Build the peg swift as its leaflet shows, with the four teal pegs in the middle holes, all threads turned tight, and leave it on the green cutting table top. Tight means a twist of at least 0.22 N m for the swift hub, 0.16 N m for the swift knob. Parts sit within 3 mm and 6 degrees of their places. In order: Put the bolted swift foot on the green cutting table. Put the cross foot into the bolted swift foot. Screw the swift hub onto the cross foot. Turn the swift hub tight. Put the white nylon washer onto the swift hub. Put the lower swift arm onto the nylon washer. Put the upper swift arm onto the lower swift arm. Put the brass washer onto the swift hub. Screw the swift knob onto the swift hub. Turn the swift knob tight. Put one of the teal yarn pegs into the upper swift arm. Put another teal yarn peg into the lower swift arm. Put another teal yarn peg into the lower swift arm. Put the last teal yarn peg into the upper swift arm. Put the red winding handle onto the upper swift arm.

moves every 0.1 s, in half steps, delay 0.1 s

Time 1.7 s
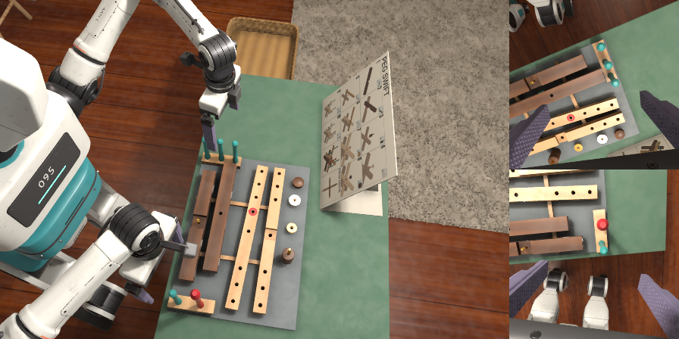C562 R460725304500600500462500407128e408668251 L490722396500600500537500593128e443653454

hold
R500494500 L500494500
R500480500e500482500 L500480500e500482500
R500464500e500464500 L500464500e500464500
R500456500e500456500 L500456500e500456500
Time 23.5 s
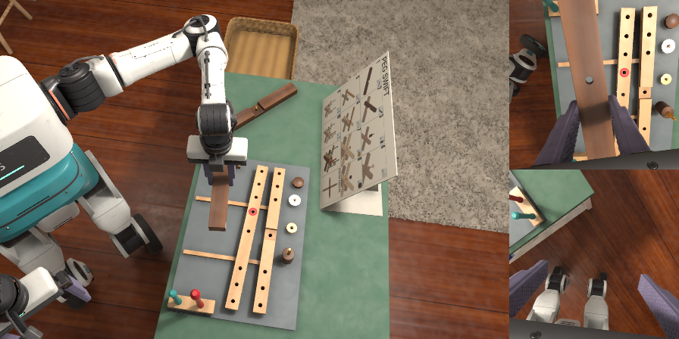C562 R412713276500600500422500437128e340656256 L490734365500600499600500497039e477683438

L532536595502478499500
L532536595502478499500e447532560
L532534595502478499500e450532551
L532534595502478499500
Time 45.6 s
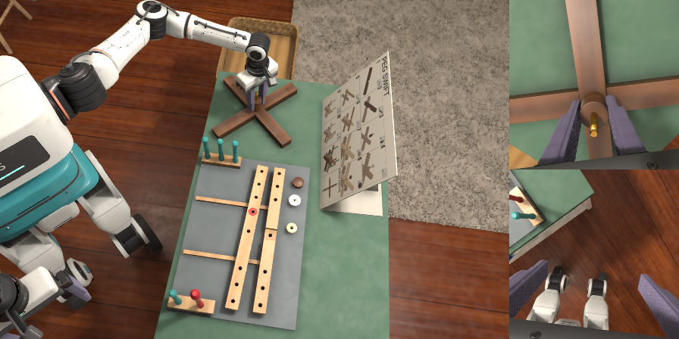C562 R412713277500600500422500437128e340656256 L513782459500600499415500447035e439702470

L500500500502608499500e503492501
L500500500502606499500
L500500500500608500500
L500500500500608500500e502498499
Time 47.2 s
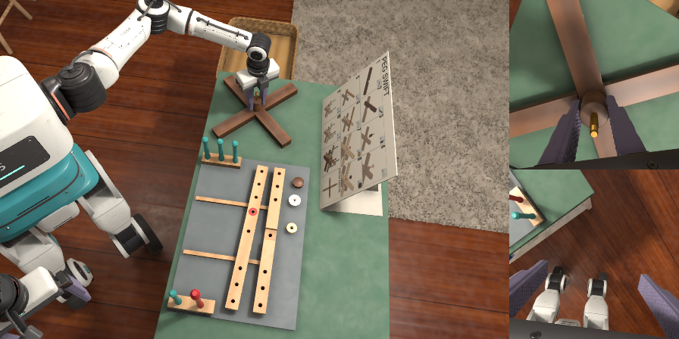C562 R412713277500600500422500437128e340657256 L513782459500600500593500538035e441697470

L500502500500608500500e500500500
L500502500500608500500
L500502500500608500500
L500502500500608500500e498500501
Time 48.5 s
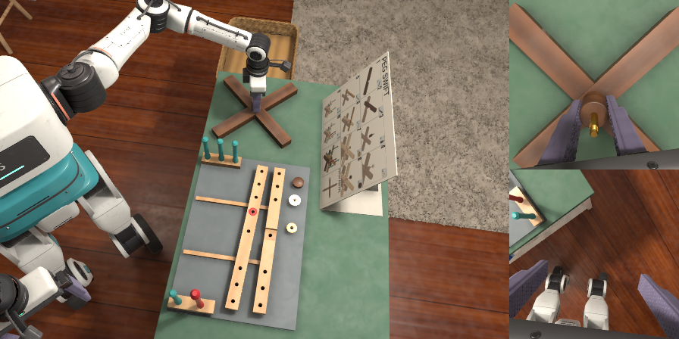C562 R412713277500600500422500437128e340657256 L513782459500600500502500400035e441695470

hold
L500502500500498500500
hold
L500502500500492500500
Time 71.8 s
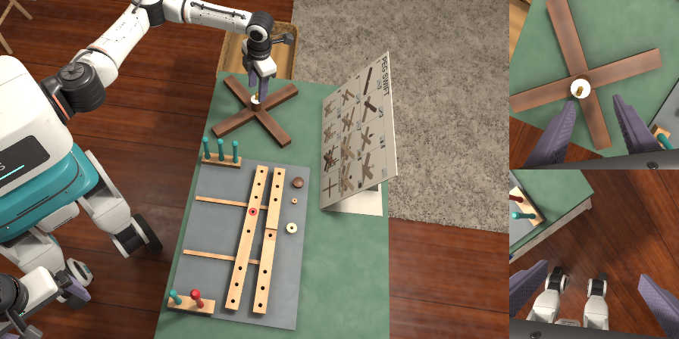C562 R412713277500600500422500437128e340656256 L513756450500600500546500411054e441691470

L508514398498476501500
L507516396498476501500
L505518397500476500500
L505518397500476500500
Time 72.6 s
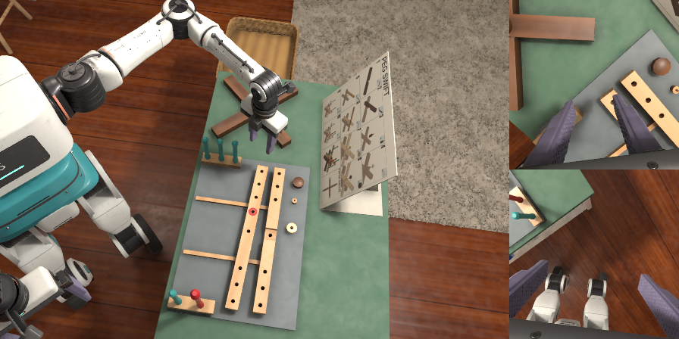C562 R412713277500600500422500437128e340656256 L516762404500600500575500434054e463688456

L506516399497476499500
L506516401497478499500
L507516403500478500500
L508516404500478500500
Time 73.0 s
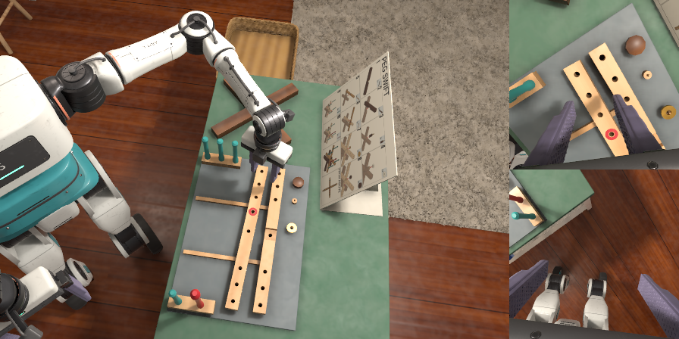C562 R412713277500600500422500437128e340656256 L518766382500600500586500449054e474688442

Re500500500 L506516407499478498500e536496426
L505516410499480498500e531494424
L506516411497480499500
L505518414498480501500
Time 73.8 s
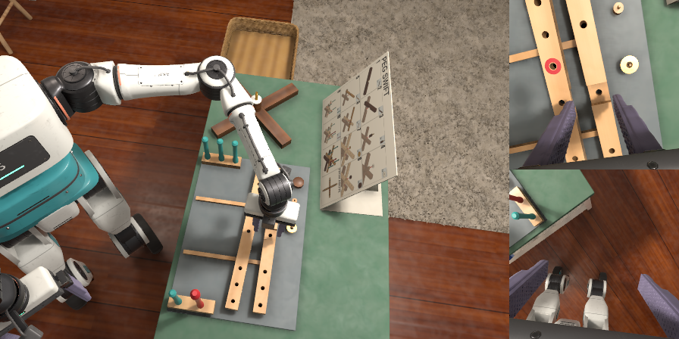C562 R412713277500600500422500437128e340656256 L521774342499600501598501479054e487690407

L504522473
L501510491
hold
hold
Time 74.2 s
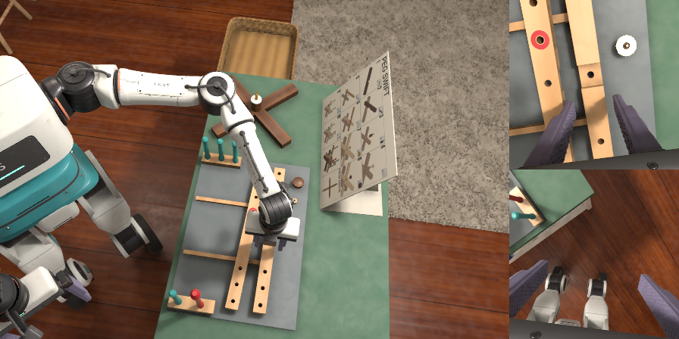C562 R412713277500600500422500437128e340656256 L521778335500600501599500484054e487692399

L502516499
L502534499e499508492
L500542500e500510487
L499536498
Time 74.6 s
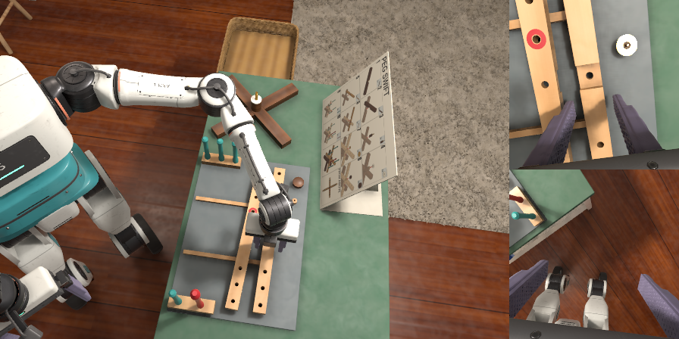C562 R412713277500600500422500437128e340656256 L521782335500600500599500484054e487693398

L500522500
hold
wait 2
L500500500500498500460
L500500500500498500460
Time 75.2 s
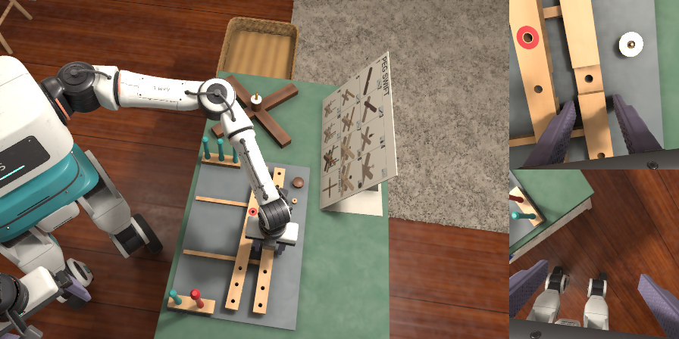C562 R412713277500600500422500437128e340656256 L521787335500600500599500484054e487695397

L500500500500500500460
hold
L500500500500500500460
L500500500500500500466
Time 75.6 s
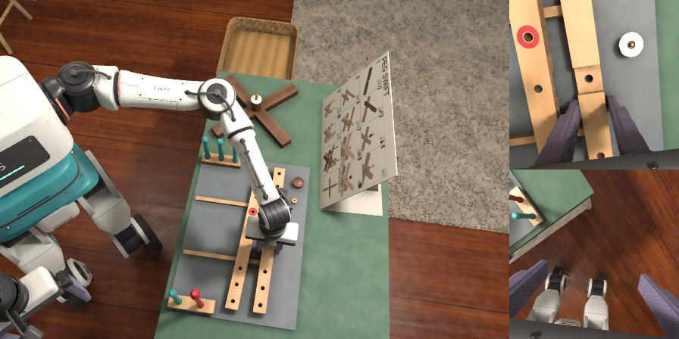C562 R412713277500600500422500437128e340656256 L521787335500600500599500484034e487695397

hold
hold
L500488500
L499468503
L499446517500498500500
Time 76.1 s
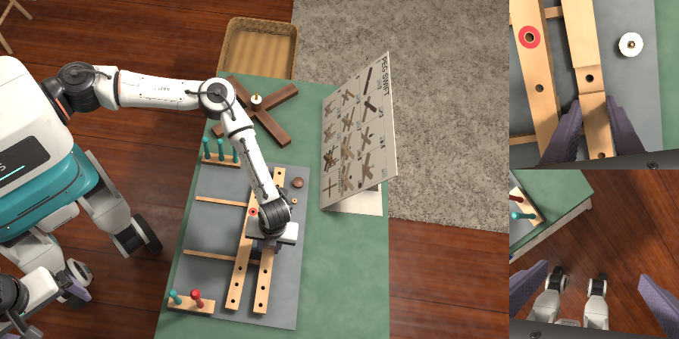C562 R412713277500600500422500437128e340657256 L521785335500600500599500484033e487694398

L500430538500492500500
L500430561501488502500
L499440578501486502500
L497452590501484502500
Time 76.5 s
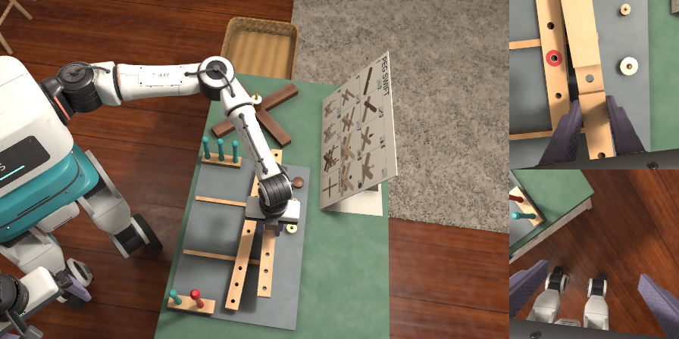C562 R412713277500600500422500437128e340657256 L521771345500600500600500491033e487689408

L497462596501482502500
L498472600501480502500
L499478602502480499500
L497484602502480499500
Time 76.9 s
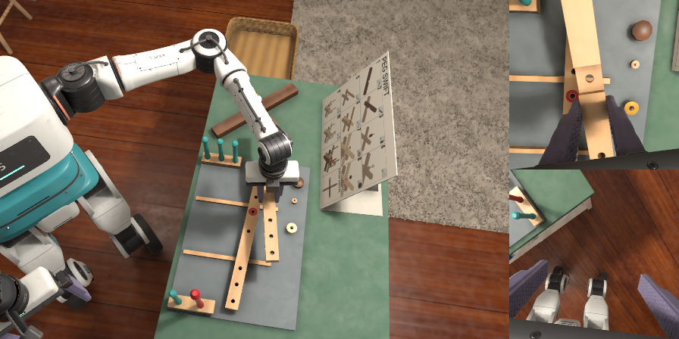C562 R412713277500600500422500437128e340657256 L521763367500600499600500505033e482687428

L497486602501480502500
L499488604501480502500
L499490604503482501500
L497492602503482501500
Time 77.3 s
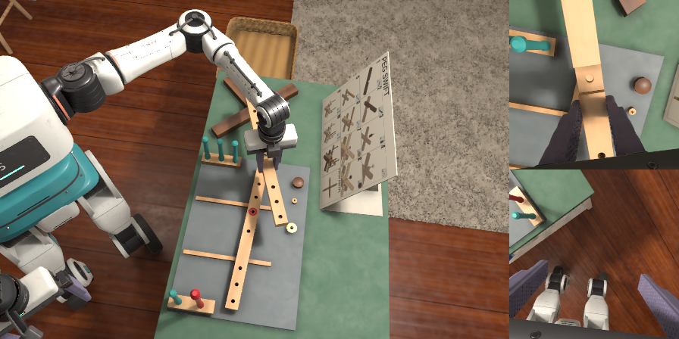C562 R412713277500600500422500437128e340657256 L520760390500600499598500521033e472688445

L498494600502480499500e450512551
L497496598502480499500e450516546
L497496596503482501500
L499494596501482502500
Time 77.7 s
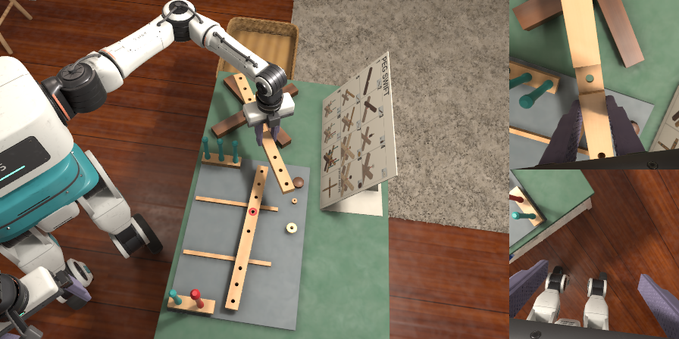C562 R412713277500600500422500437128e340657256 L519759412500600500594500535033e461690457

L499496596500482500500
L497496592502482499500
L498498587502484499500e470510519
L499498583502484499500
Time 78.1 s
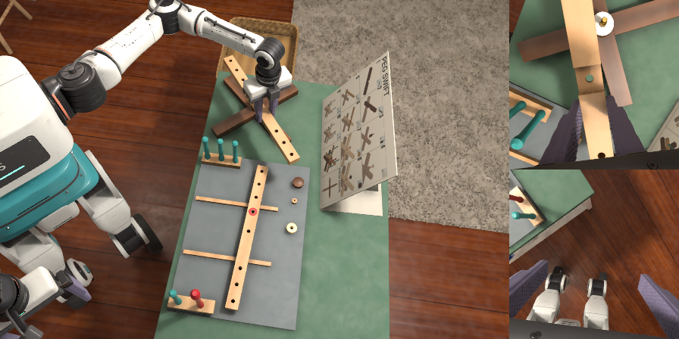C562 R412713277500600500422500437128e340657256 L519758433500600500588500547033e452691464

L498502581503484501500
L499508570503488501500
L500516544500492500500
L500518523502494499500
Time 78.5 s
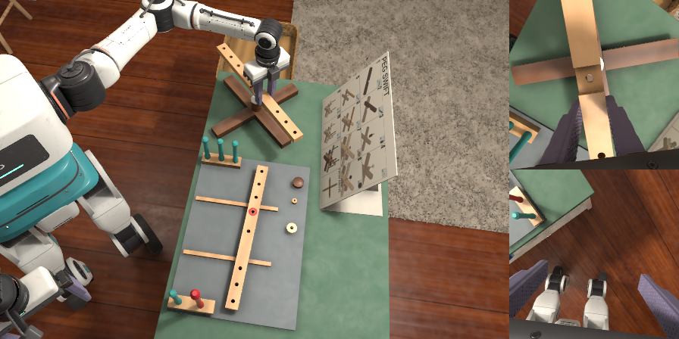C562 R412713277500600500422500437128e340656256 L518760449500600500583500556033e446692468

hold
hold
L500498500
hold
L500502500
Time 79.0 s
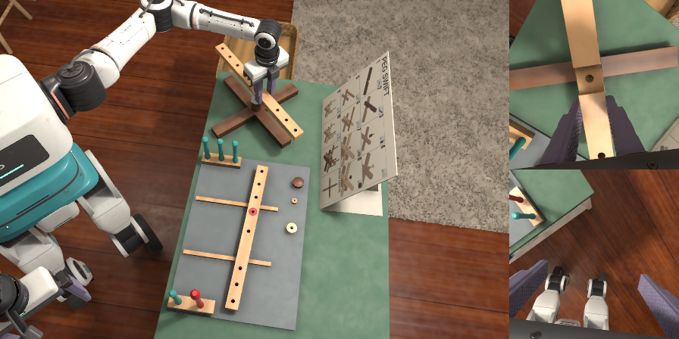C562 R412713277500600500422500437128e340656256 L518762451500600500582500558033e445693468

L499508498500502500500
L497514499
L498518501
L500524500
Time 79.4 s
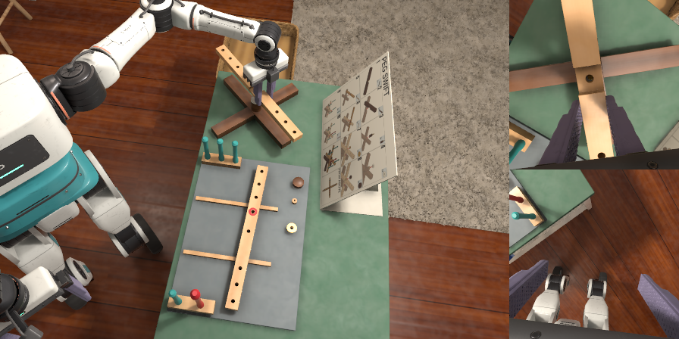C562 R412713277500600500422500437128e340656256 L518764451500600500582500557033e445693468

L500530500
L500530500
L500528500
L500518500
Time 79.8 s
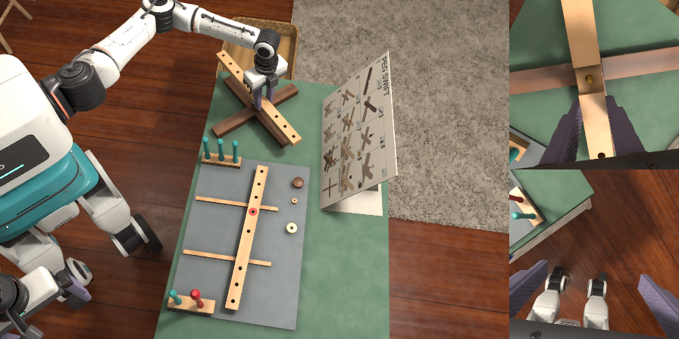C562 R412713277500600500422500437128e340656256 L518771451500600500582500557033e445693468

L500506500
hold
hold
L500502500500500500521
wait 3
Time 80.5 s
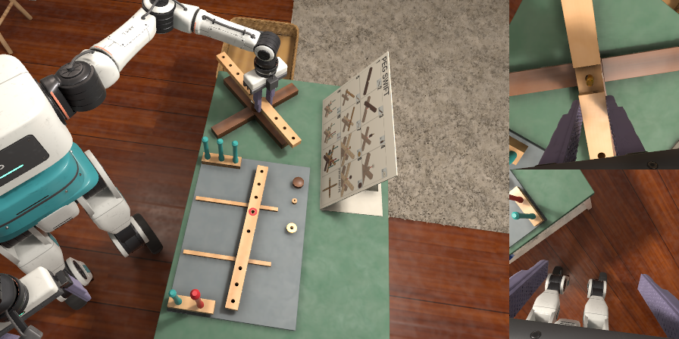C562 R412713277500600500422500437128e340656256 L518772451500600501582499557033e446693467

hold
hold
L500488500
L499470498e497502503
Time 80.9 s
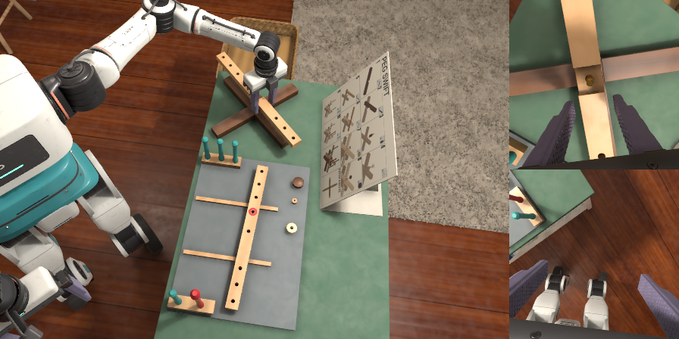C562 R412713277500600500422500437128e340656256 L518773451500600501582500557054e446693467

L497450486500502500500e499500503
L497434465500508500500e500496500
L493446441500512500500e511494494
L491476417501516502500
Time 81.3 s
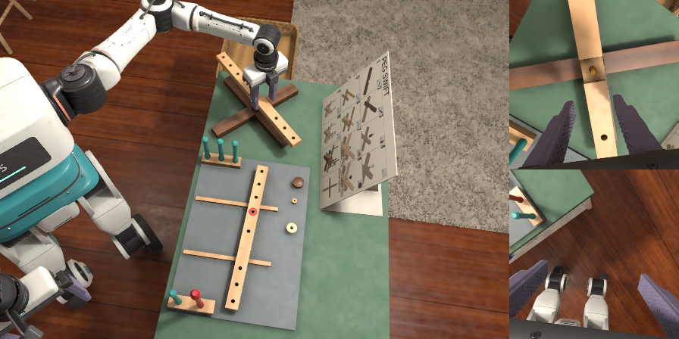C562 R412713277500600500422500437128e340657257 L518762447501600501584499555054e445693468

L488498403501520502500
L486506397498522501500
L486508397498522501500
L486510397498522501500
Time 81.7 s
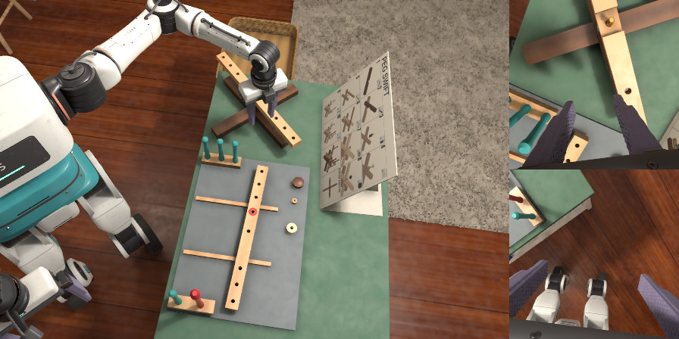C562 R412713277500600500422500437128e340657256 L516760427500600501591499542054e451692465

L486510397498520501500
L488508396498520501500
L487508399500522500500
L487510399500522500500
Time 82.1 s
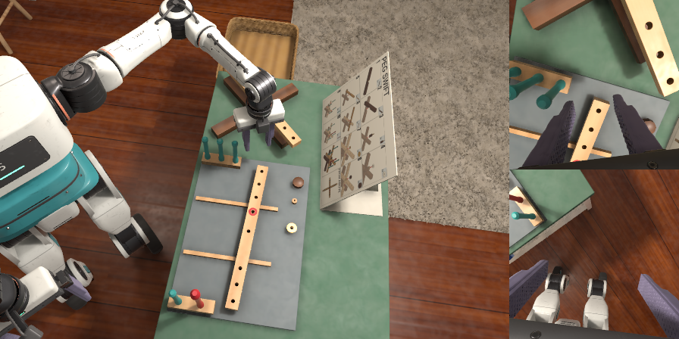C562 R412713277500600500422500437128e340656256 L513762404500600500596500527054e461690458

L487510399498520501500
L487510401498520501500
L488510403498520501500
L489510405498520501500
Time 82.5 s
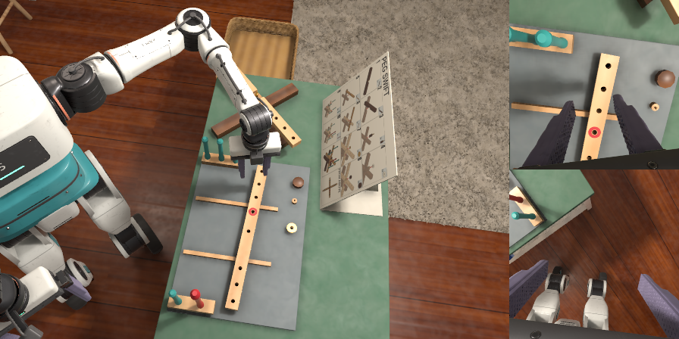C562 R412713277500600500422500437128e340656256 L510764381500600501599500511054e472688445

L488512409500518500500e539492430
Re500496500 L489514411500518500500e534490427
L489516413497518499500e529496429
L490516415497518499500e524500428
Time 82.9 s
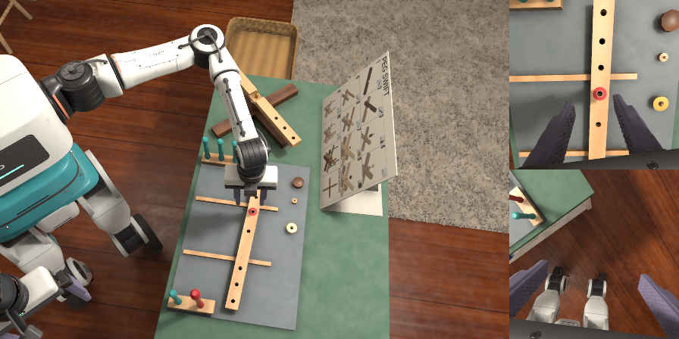C562 R412713277500600500422500437128e340656256 L507767361499600501600501496054e481687429

L489522419500516500500
L489528425500514500500
L493534441497512499500
L496538463497508499500
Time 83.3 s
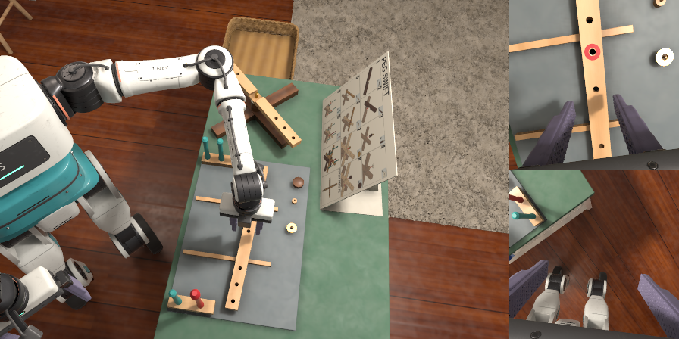C562 R412713277500600500422500437128e340656256 L505772343500600501599501484054e486687413

L499530484
L500514494
hold
L501500502500502500500
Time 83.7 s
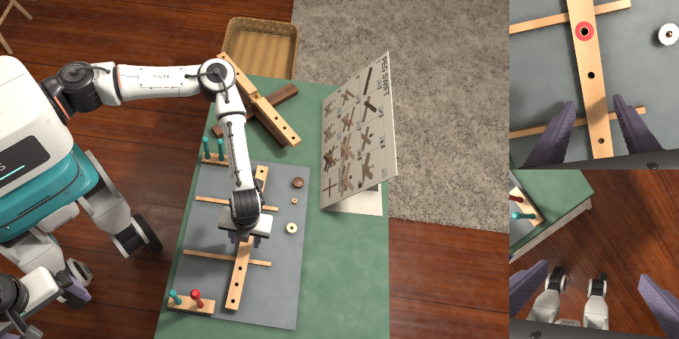C562 R412713277500600500422500437128e340656256 L505778337500600500598500480054e487690407

hold
L500500500
L500508500
L502526499
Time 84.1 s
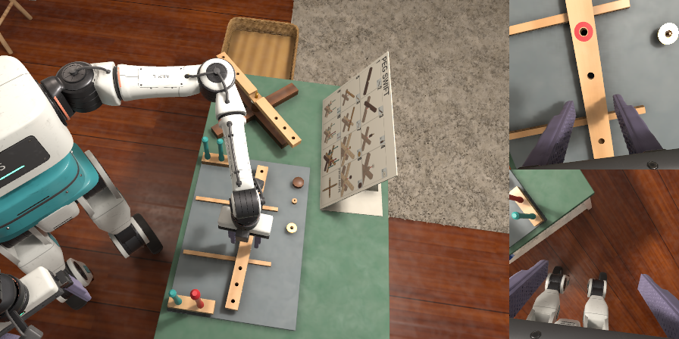C562 R412713277500600500422500437128e340656256 L505778337500600500598500479054e487690407

L503538501
L503540501
L500530500
hold
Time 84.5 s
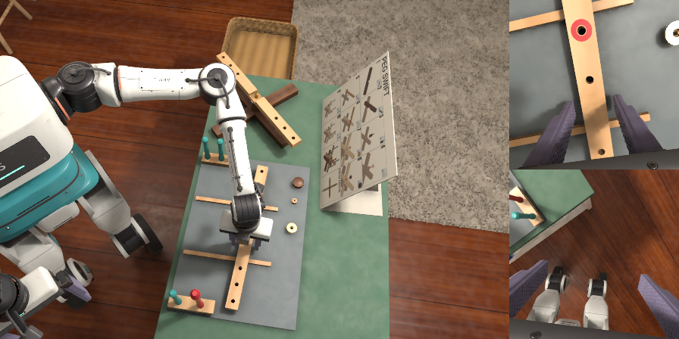C562 R412713277500600500422500437128e340656256 L505785338500600500598500479054e487693406

L499502498
hold
L500500500
L500500500500500500460
L500500500500500500460
L500500500500500500460
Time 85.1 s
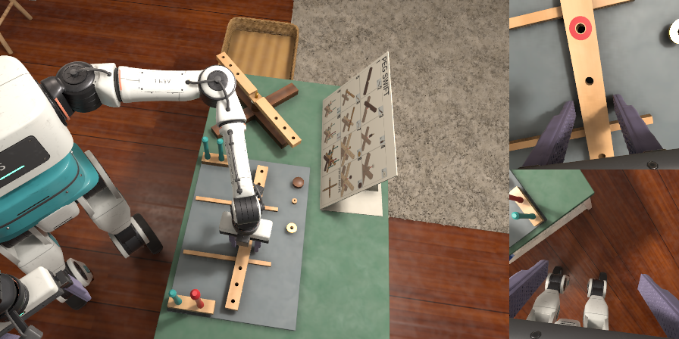C562 R412713277500600500422500437128e340656256 L505787337500600500598500479054e487693405

hold
hold
L500500500500500500463
hold
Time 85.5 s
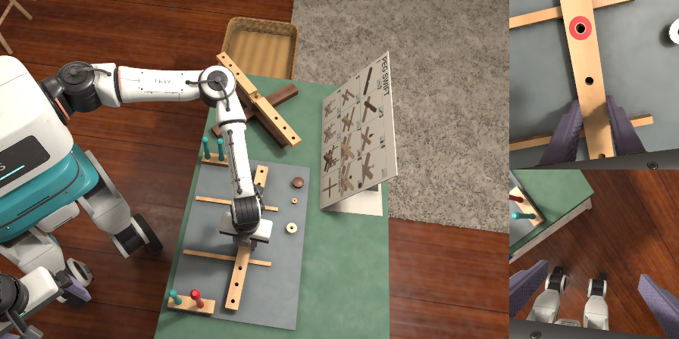C562 R412713277500600500422500437128e340656256 L505787337500600500598500479033e487693405

hold
L500488500
L501464502e501480508
L501436504500498500500
L501414508500496500500
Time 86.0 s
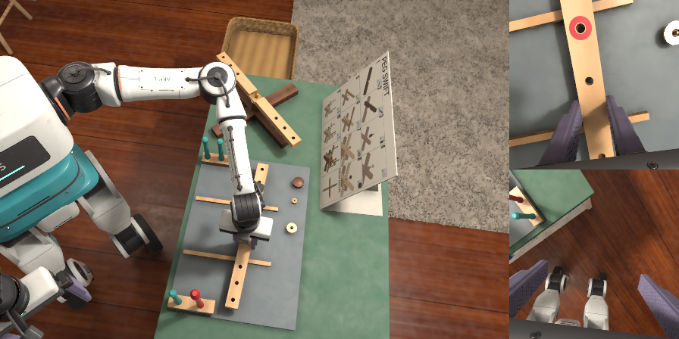C562 R412713277500600500422500437128e340656256 L505781338500600500598500479033e487691406

L501404516500492500500
L503402527501486502500
L506408542501478502500
L507416559502468499500
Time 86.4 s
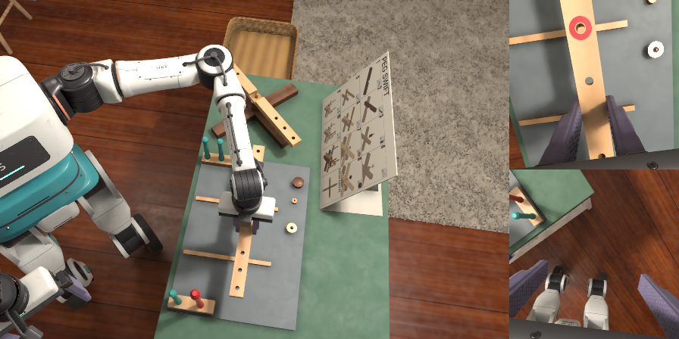C562 R412713277500600500422500437128e340656256 L506761342500600499599500488033e486686414

L508432573502460499500
L510450585501454502500
L513470595501450502500
L515486599503448501500
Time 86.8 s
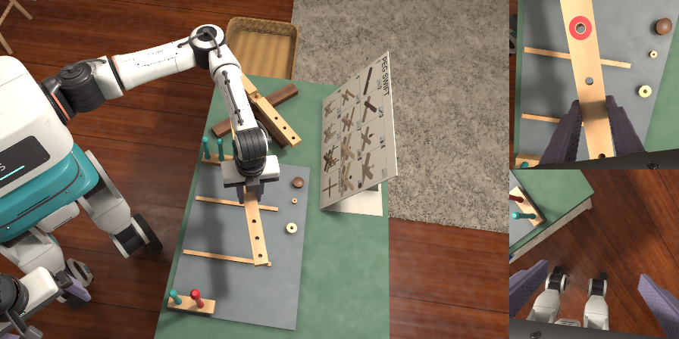C562 R412713277500600500422500437128e340656256 L508747360500600499598500521033e482684428

L513496601503446501500
L513500599500446500500
L513502599500446500500
L511504602503448501500
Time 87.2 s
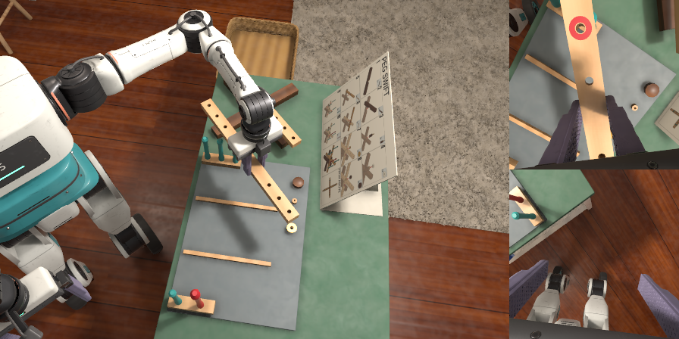C562 R412713277500600500422500437128e340656256 L511746382500600499581500559033e473687444

L513504601503448501500e455520547
L513504599503446501500e454524545
L513504599501446502500e458522538
L513506599500448500500
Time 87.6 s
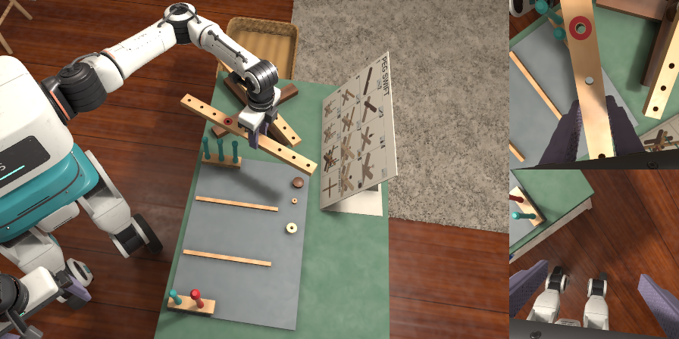C562 R412713277500600500422500437128e340656256 L513747404500600500550501587033e462692456

L512506597502448499500
L512506597503448501500
L513506595503450501500
L513508593502452499500
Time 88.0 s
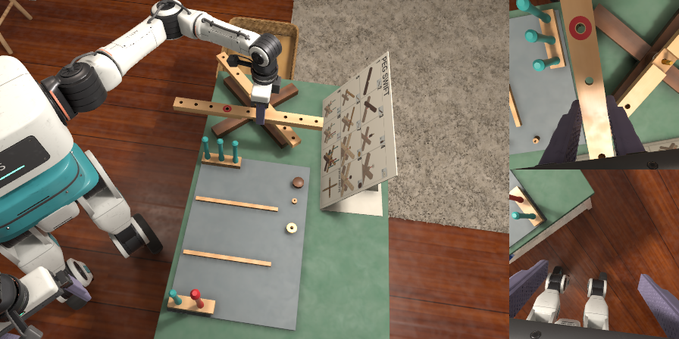C562 R412713277500600500422500437128e340656256 L516749426500600499511501599033e453695463

L511510589500452500500e477514512
L511514587500452500500
L511518583502456499500
L511520583502458499500
